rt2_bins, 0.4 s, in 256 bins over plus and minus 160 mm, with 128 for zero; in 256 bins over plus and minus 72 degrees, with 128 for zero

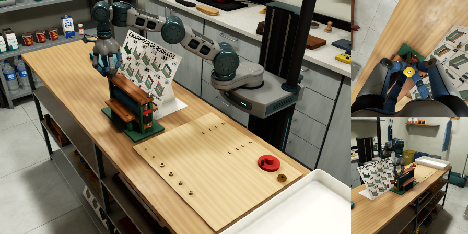R 656 -268 198, 0 0 -100, -99 14 0, 22, tips 0 -21 157, 20 0 157, 0 20 157, -21 0 157. Base. Camera 1209 986 875, -48 -67 -56, -81 59 0

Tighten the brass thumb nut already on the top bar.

0 128 128 127 128 128 136 221 128 117 133 143 128 135 128 142 135 114 128 134 128 128 128
